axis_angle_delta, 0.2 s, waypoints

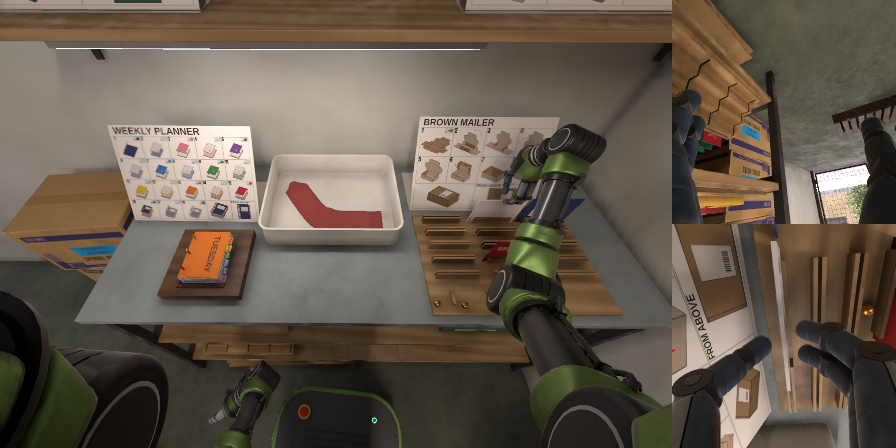R 706 -443 938, 0 0 -100, -99 -10 0, 20, tips 0 -19 146, 12 18 146, -12 19 146. L 159 365 461, 9 49 -87, -89 43 16, 126, tips 0 75 145, 12 -74 147, -12 -74 147. Base. Head 6 53. Camera 107 6 1522, 60 6 -80, 10 -100 0

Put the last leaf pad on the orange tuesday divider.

right position: 0.0 0.0 -1.7; rotation: 0.06 0.11 -0.99 0.5; gripper: 1.2; thumb: 0.0 0.5 0.0; index: 0.0 -0.4 0.0; middle: 0.0 -0.4 0.0
left position: 0.0 0.0 0.0; rotation: -0.99 -0.13 -0.03 0.1
base: 0.0 0.0 0.0
head: -0.1 0.0
